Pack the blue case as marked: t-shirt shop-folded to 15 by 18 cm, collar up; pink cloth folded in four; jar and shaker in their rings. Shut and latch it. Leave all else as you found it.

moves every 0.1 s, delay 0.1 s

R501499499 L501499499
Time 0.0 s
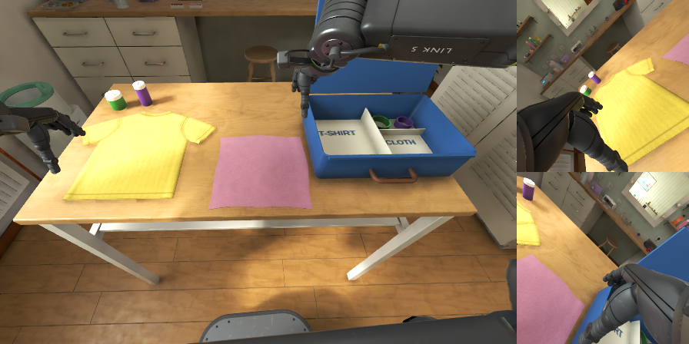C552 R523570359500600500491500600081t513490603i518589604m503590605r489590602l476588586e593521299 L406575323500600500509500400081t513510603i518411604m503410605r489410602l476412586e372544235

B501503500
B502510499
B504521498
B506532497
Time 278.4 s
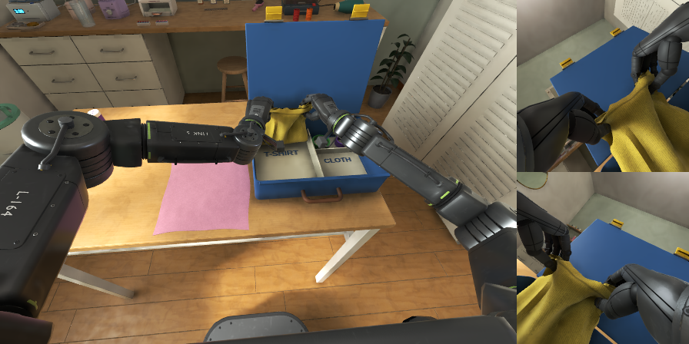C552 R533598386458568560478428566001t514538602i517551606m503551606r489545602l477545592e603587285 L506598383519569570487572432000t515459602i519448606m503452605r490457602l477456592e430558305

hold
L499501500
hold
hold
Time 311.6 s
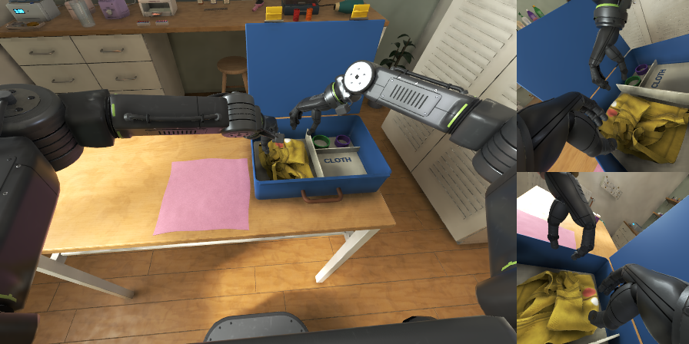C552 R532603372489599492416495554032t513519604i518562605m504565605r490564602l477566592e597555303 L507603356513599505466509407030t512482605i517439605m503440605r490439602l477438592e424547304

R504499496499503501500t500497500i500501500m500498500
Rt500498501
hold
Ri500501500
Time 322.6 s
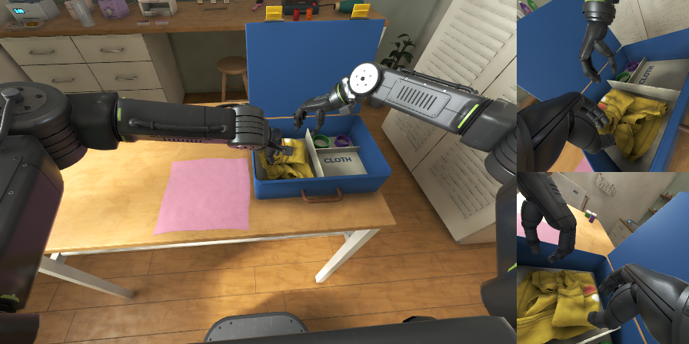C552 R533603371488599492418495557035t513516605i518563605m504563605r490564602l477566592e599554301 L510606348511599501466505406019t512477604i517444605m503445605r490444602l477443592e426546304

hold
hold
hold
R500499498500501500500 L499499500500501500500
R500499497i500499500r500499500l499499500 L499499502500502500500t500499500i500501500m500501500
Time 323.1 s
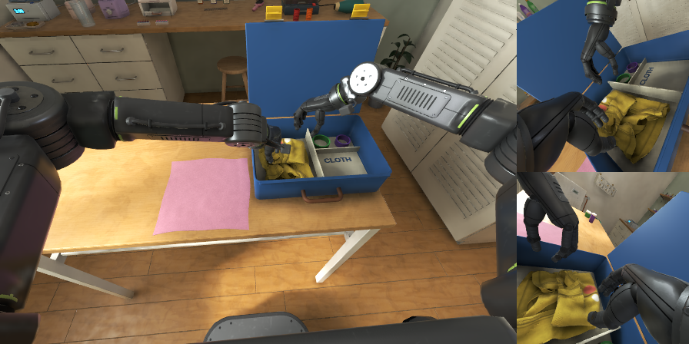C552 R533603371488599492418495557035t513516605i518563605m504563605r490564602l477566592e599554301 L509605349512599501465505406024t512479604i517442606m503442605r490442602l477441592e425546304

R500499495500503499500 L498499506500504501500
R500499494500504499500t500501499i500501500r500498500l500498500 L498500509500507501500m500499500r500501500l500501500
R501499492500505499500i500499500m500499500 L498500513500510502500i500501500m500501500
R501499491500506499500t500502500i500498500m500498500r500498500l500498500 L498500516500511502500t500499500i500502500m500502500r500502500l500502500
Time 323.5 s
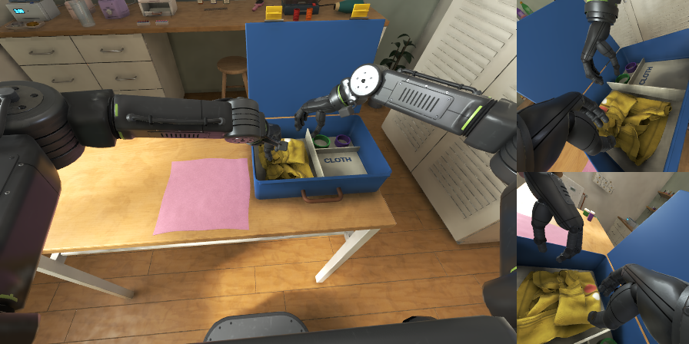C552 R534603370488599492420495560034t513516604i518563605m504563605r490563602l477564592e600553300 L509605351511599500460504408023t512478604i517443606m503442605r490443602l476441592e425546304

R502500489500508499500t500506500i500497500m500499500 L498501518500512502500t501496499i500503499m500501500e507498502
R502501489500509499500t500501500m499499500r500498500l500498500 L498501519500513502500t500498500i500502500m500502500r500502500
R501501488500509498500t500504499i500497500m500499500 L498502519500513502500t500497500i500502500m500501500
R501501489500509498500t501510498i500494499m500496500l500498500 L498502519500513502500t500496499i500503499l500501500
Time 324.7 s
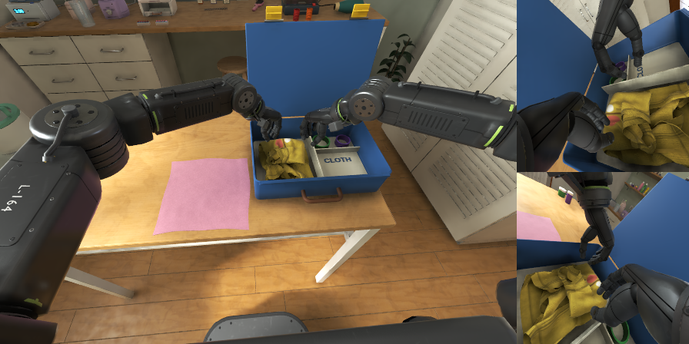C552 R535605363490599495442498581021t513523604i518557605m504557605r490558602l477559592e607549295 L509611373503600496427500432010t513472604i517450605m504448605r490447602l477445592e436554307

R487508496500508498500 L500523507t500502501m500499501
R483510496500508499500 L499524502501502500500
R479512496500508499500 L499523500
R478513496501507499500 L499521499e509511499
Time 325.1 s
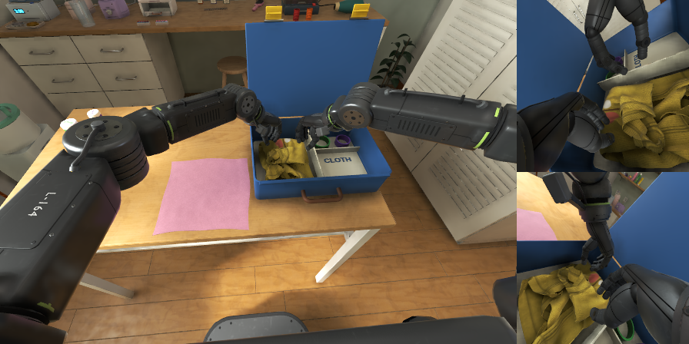C552 R531608362492600496450499587023t512522604i518557605m504557605r490558602l477559592e605550296 L509619376503600497423500436014t513474605i518447605m504447605r490447602l477445592e442561307

R479514496501507498500 L499517498
R482515496501507498500 L500512498
R485516497500507499500
R489516497500505499500
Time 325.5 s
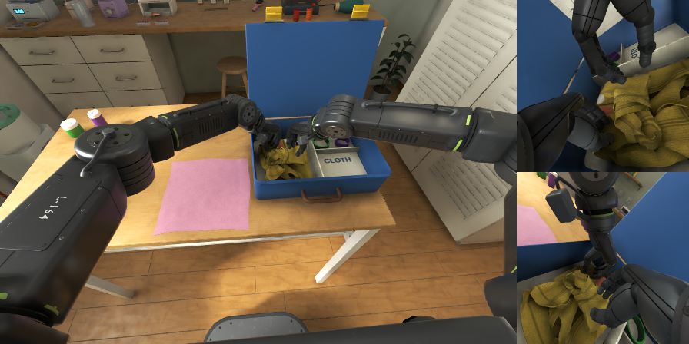C552 R525613361493600497457500590023t512522604i518557605m504557605r490558602l477559592e601552300 L509625376503600497423500436014t513474605i517447605m504447605r490447602l477445592e444564306

R493516498
R495517498e493505505
R496517499e494506504
R497517499
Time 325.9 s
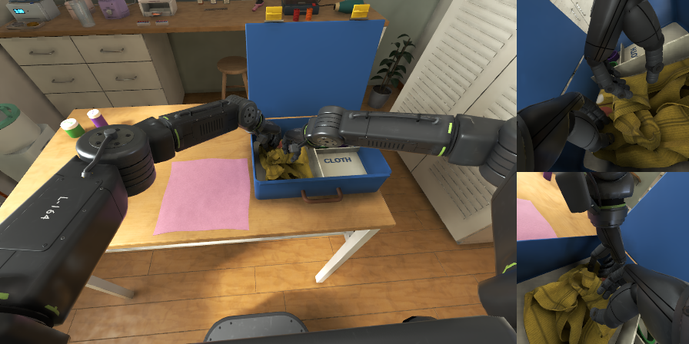C552 R523619360494600497460500592023t512522604i518557605m504557605r490558602l477559592e598555302 L509625376503600497423500436014t513474605i517447605m504447605r490447602l477445592e444564306

R498515499
R499512498500501500500
R499508499
R499505499
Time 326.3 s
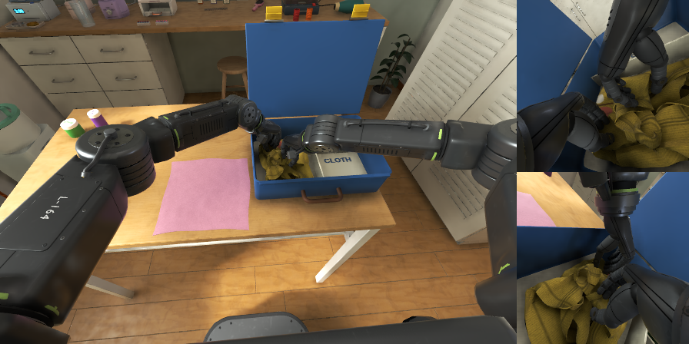C552 R522624360494600497461500592023t512522604i518557605m504557605r490558602l477559592e596557303 L509625376502600497423500436014t513474605i517447605m504447605r490447602l477445592e444565306

R499503499
Rt500503500i500498500m500499500r500495500l500496500
Rt501508498i500496499m500498499r500494500l500495500
Rt501513497i500493498m500496499l500495500
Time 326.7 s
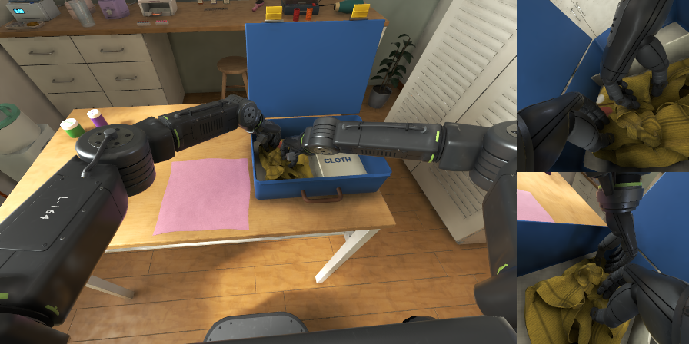C552 R522625360494600497461500592021t513523604i518556605m504557605r490556602l477557592e596558303 L509625376503600497423500436014t513474605i517447605m504447605r490447602l477445592e444565306

Rt501508498i500495499r500497500
Rt499493502i500504501m500502501r500505500l500505500
Rt499489503
hold
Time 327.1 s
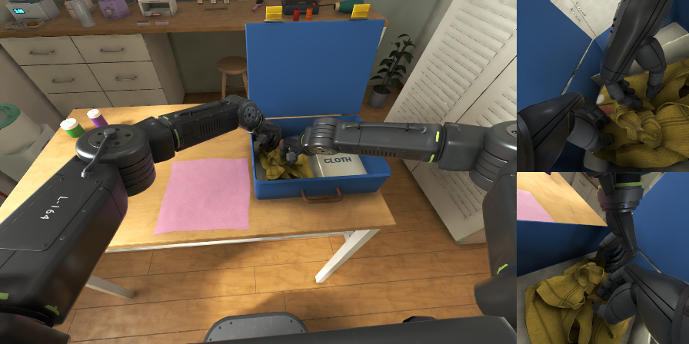C552 R522625360494600497461500592014t513528603i518554605m504555605r490555602l477556592e596558303 L509625376503600497423500436014t513474605i517447605m504447605r490447602l477445592e444565306

hold
hold
R499501499
R499502499t500502500i500499500m500498500r500498500l500498500
R500502498t501506499m500499500r500494500l500494500
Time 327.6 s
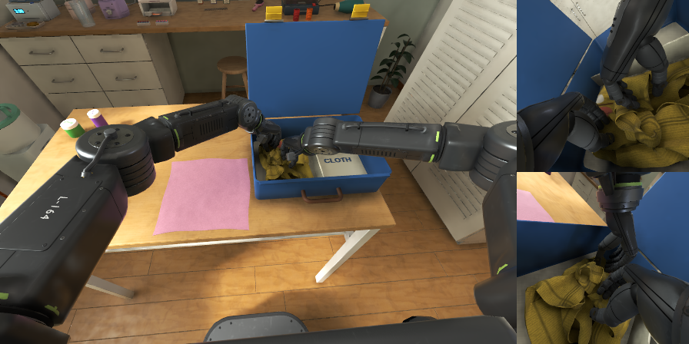C552 R522625360494600497461500592023t512522605i518557605m504557605r490558602l477559592e596558303 L509625376503600497423500436014t513474605i517447605m504447605r490447602l477445592e444565306

R500501497t501510497i500496499m500498499
Rt501510497i500496499m500498499l500496500
R500500497
R500500497t500503500
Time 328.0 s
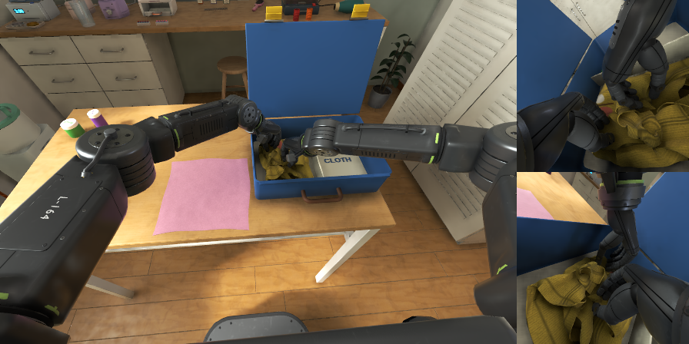C552 R522626360494600497461500592011t513530602i518553604m504555605r490552602l477554592e596559303 L509625376503600497423500436014t513474605i517447605m504447605r490447602l477445592e444565306

R500499496t499498501i500501500r500499500l500499500
R500499496t499495503i500499501m500497501
Rt499498502r500497500l500497500
R500499497i500498501m500496501r500496500l500495500
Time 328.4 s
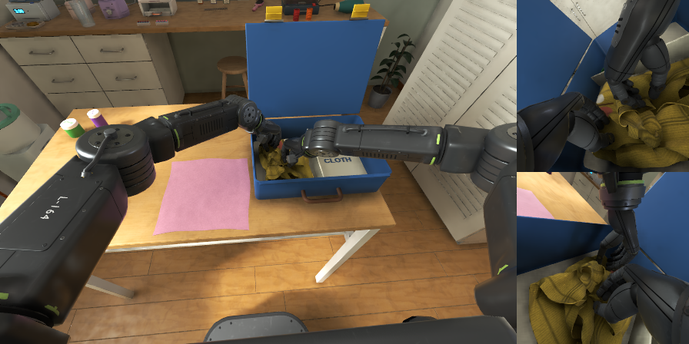C552 R523626359494600497461500592010t513531603i518553605m504553605r490551602l477553592e597559302 L509625376503600497423500436014t513474605i517447605m504447605r490447602l477445592e444565306

R500499497t500504500i500496500m500495500r500495500l500495500
Rt500504500i500495500m500495500r500495500l500495500
R500500498t500504500i500495500m500494500r500495500l500495500
Rt500504500i500495500m500495500r500495500l500495500
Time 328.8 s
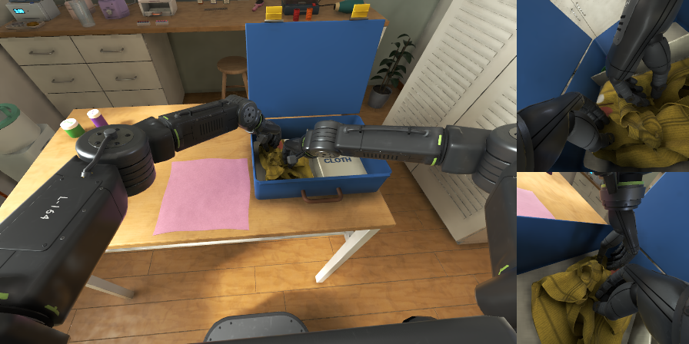C552 R523626359494600497461500592004t513532604i518549605m504548605r490546602l477547592e597559302 L509625376503600497423500436014t513474605i517447605m504447605r490447602l477445592e444565306

Rt500504500i500494500m500494500r500495500l500494500
Rt500505500i500494499m500494499r500495500
Rt500506500i500493498m500494499
Ri500497499m500497499
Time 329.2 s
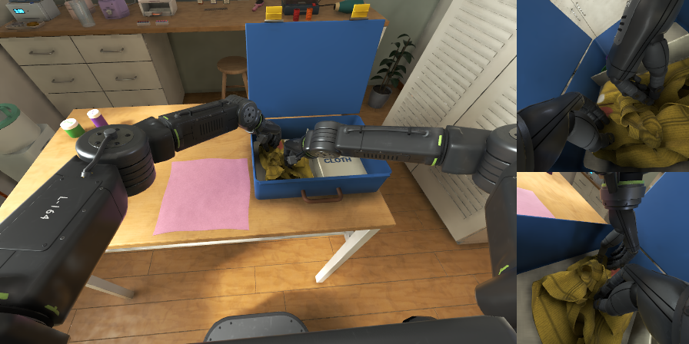C552 R523626359494600497461500592000t513535605i518544606m503543606r490540602l477541592e597559302 L509625376503600497423500436014t513474605i517447605m504447605r490447602l477445592e444565306

Rt501509497i499495499m500496498
R499498499t501514495i499492497m500494497
R499497500500499500500
R499495500500498499500i499492497 L499500498
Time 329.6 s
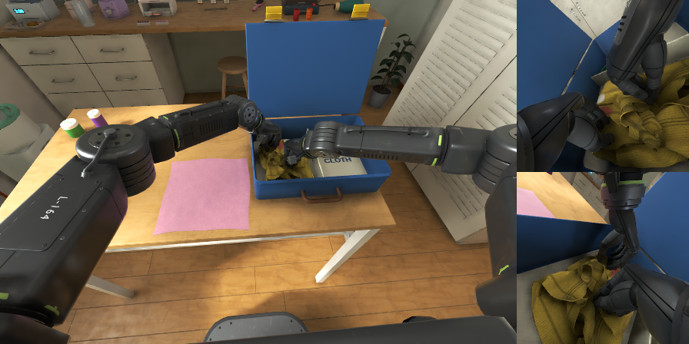C552 R523626359494600497461500592000t512537605i518542606m503540606r490538602l477540592e597559302 L509625376503600497423500436014t513474605i517447605m504447605r490447602l477445592e444565306

R499492502501497499500t502512496
R498491504501496499500 L499501498
R498492506501495499500
R497495507500495499500 L499501499
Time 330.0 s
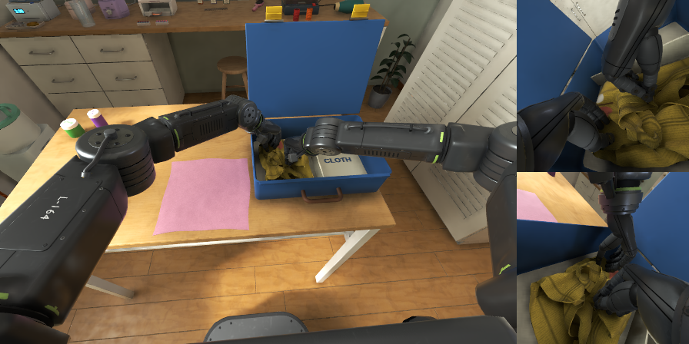C552 R523624360495600497458500591000t511537605i518541605m502539605r490538602l477540592e597558302 L509625376502600497423500436014t513474605i517447605m504447605r490447602l477445592e444565306

R497498509
R497500509
R498503507t501502499i500501500m501503500r500503500l500502500 L499501498
R499505504t501500499r500504500l500504500 Lt500501500
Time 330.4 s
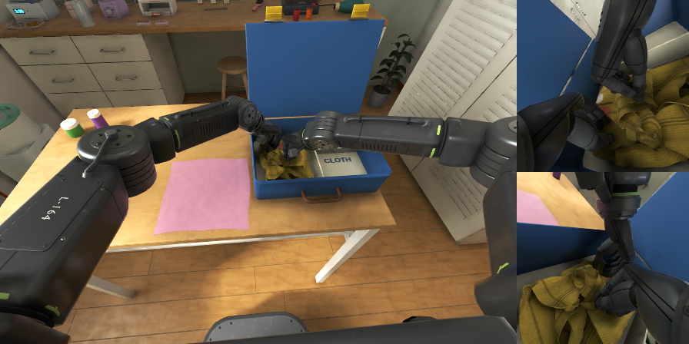C552 R522624363495600497455501589000t511537605i518541605m502539605r490538602l477540592e595557304 L509626376503600497423500436014t513474605i517447605m504447605r490447602l477445592e444565306

R499508502t502513496i499493497m501496499r499500500l499500500 L499501498
R499509500r500498500
R499509499l500498500
R499507499m501496498
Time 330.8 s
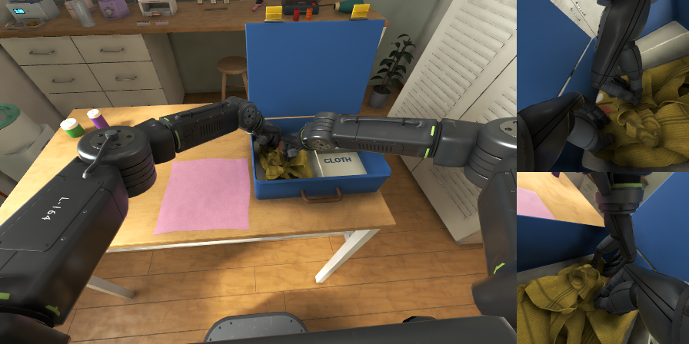C552 R522626364495600497454501589000t511536605i518540605m503539606r489539602l476541592e594558304 L509626376502600497423500436014t512474604i517447605m504447605r490447602l477445592e444565306

Rt502514496i499494498 Lm500501500
hold
hold
Ri499493497
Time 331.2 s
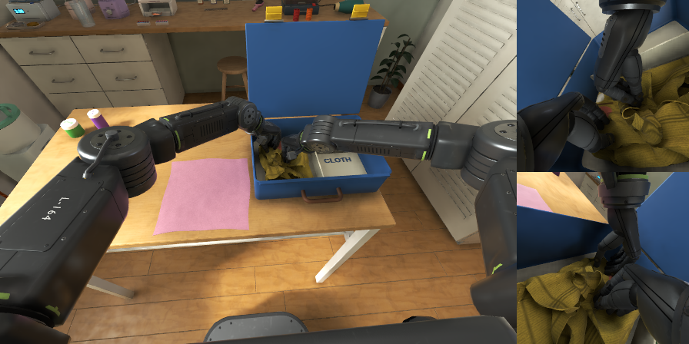C552 R522628364495600497455500589000t512537605i518541605m504539606r490538602l477540592e594559304 L509626376503600497423500436014t512474604i517447605m504448605r490447602l477445592e444565306

Lm499500499
R500500499
R501500499
R503500499500499500500e499497501 Lt501500500
R505500499 L499500499
R507500499500498500500 Lm501499501
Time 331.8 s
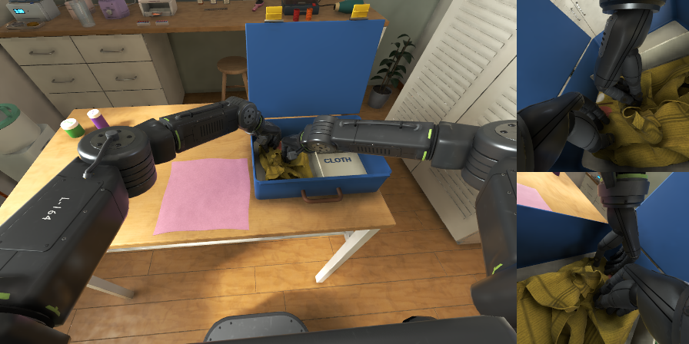C552 R522628364495600497454500589000t512537605i519542605m504539606r490538602l477540592e594559304 L509626376503600497423500436014t512474604i517447605m503448605r490447602l477445592e444565306

R508500499
R509500500501498500500 Lt500501500
R509500499500498500500
R509500499
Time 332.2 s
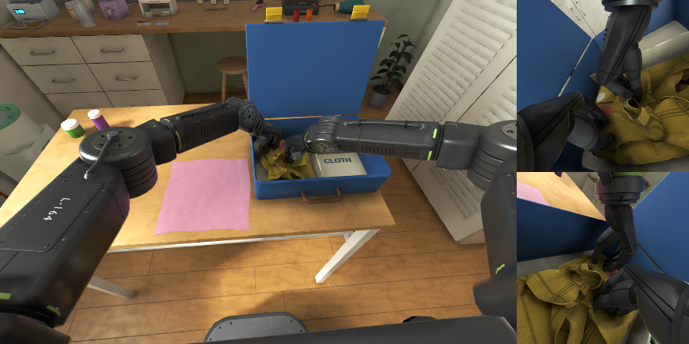C552 R525628364495600497452500588000t512538605i519542605m504539606r490538602l477540592e596558303 L509627376503600497423500436014t513474604i517447605m504447605r490447602l477445592e445566306

R508500499500498500500
R508500500
R508500500500498500500
R509499499500498499500
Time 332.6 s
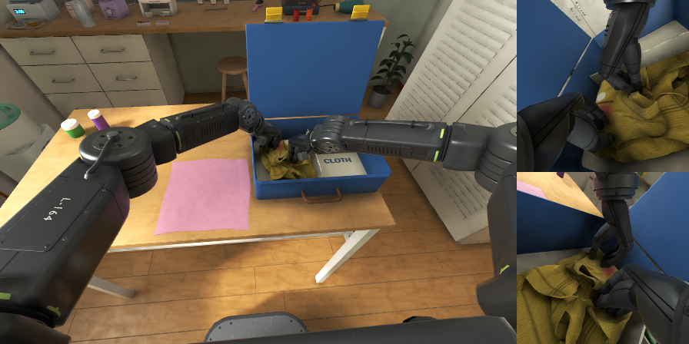C552 R528628364495600497451500587000t512538605i519542605m504539606r490538602l477540592e598558302 L509627376503600497423500436014t513474604i517447605m504447605r490447602l477445592e445566306

R508499499500498500500 Lm500501500
R508499499500498500500
R507500499500498500500
R506500499
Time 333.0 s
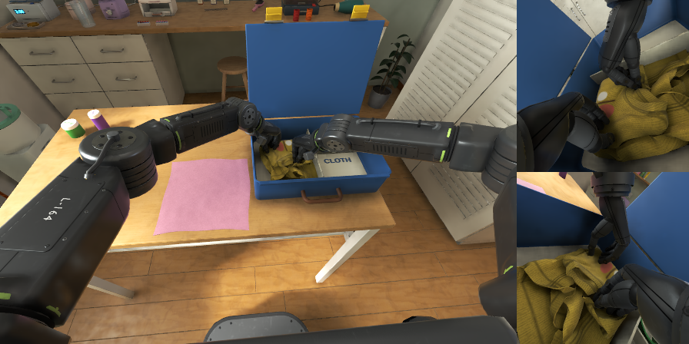C552 R531628364496600497448500586000t512538605i519542605m504539606r490538602l477540592e599557301 L509627376503600497423500436014t513474604i517447605m504448605r490447602l477445592e445566306

R504500499
Lt499501500
R501500499 Lt499501501m499500500
hold
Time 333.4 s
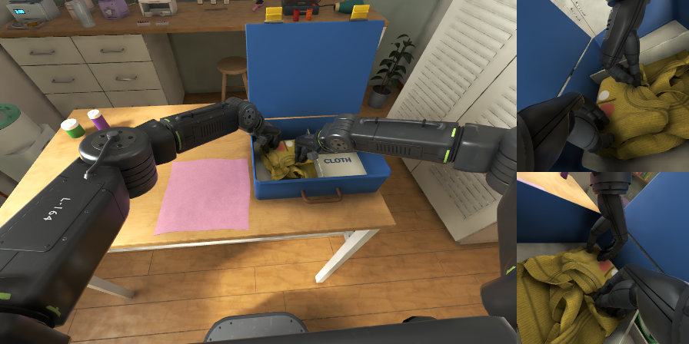C552 R533628364496600497447500585000t512538605i519542605m504539606r490538602l477540592e600557300 L509627376503600497423500436014t513474604i517447605m504448605r490447602l477445592e445566306

hold
Lm500499500
hold
hold
Lt500500499
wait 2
R499497499 L499497498m501500500
R499493499 L499494498
R499485499 L499488498r500501500l500502500
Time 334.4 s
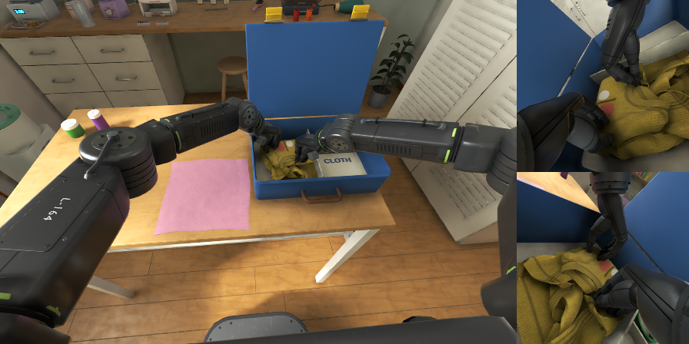C552 R533628364496600497448500585000t512538605i519542605m504539606r490538602l477540592e600557300 L509627376503600497423500436014t513474604i517447605m503447605r490447602l477445592e444566306

R499478499 L500482498t500495499i500502500m500501500r500505500l500506500
R499474499t501507497i499495498m500499498r499502500l499502500 L500477498t501493498i500503499m500502499
R499475498500499500500t501503499i499497499m500500499r500503500l499503500 L499474498l500503500
R500478498500499501500t501494500i499504500m500507500r500507500l500507500e502489499 L499476498500498500500t500499500i500501500r500499500l500499500
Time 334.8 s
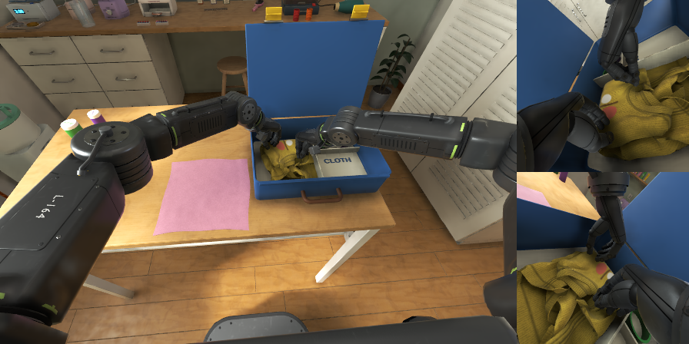C552 R533622364496600497448500585000t512538605i519542605m504540606r490538602l477540592e601555299 L509622376502600498423500436009t513470603i517449605m504448605r490451602l477450592e443563306

R500482498500499502500t501499500i499501500m500502500r500503500l500503500 L498478497500496499500t499505502i500497501m500498501r500495500l500495500
R500484498500499502500t501494500i499504500m500507500r500507500l501505500 L498481495500493499500t499508502i500496501m499496501r500493500l500494500
R500486497500498503500t501498500i499501500m500501500r500502500l500502500 L498483492500491498500t500507501i500495501r500494500l500494500
R500487496t501493500i500506500m500506500r500507500l500505500 L497484488499489498500t500505500m500497500
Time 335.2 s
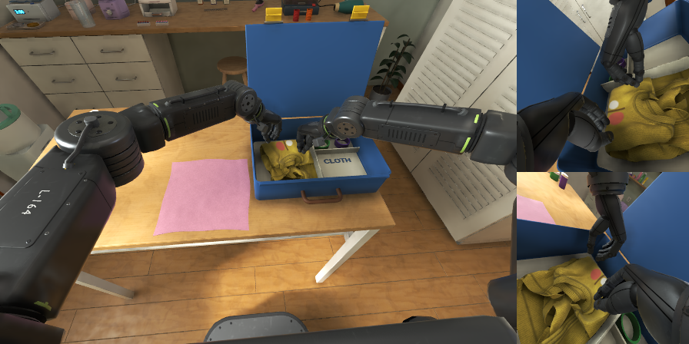C552 R533616364494600497447499585000t512535605i518545606m504545606r490544602l477546592e603552298 L509615375503600498426501433013t513472604i517447605m504447605r490447602l477446592e440558307

R501488495500499503500t500499500i500501500m500501500r500501500l500502500 L497485485499488497500i500498500e484480499
R501489493499499503500t500494500i500506500m500506500r500506500l500506500 L497486482499487497500t500502500i500498500m500498500r500498500l500498500
R502490493499499503500t500499500i500501500m500501500r500501500l500502500 L497488481499487497500t500502500i500498500m500498500r500498500l500497500
R502490492499498503500t500494500i500506500m500506500r500506500l500506500 L497490480499488498500t500502500i500498500m500498500r500498500
